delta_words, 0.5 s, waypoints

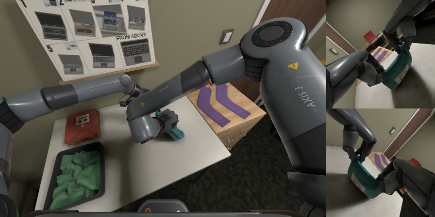R 21 479 324, 14 96 22, 63 -26 73, 3, tips 17 34 124, 24 53 126, 6 54 125, -13 49 121. L -32 480 419, 27 96 0, -96 27 -11, 2, tips 16 -35 124, 24 -53 126, 6 -54 127, -13 -47 121. Base. Head 0 49. Camera 640, 0 75 66, 100 0 0

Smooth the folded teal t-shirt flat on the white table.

R right 10 up 31 away 4 tipnear 1 ccw 4 tipleft 1 close 3t505538481i498475488m500487493r501498499 L right 3 up 31 tipnear 1 ccw 4 tipleft 2 close 2t506463482i498524488m500515492r499499500 B500500500
